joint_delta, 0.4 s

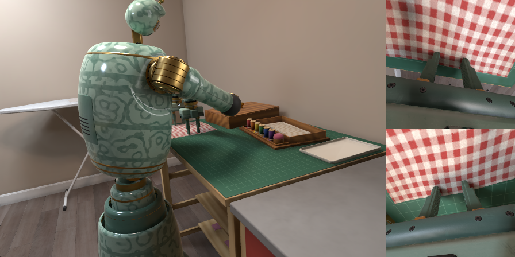R joints 74 0 -81 99 107 -128 63, 385 71 795, 1 -1 -100, 97 -25 1, 41. L joints 48 54 -43 118 109 -127 -11, 440 285 793, -1 0 -100, -97 25 1, 41. Torso joints 229. Base. Camera -353 -995 1164, 55 79 -26, 81 -59 -8

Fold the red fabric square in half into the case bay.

R496500499497493503495500 L496498500496495503490501 B500500500
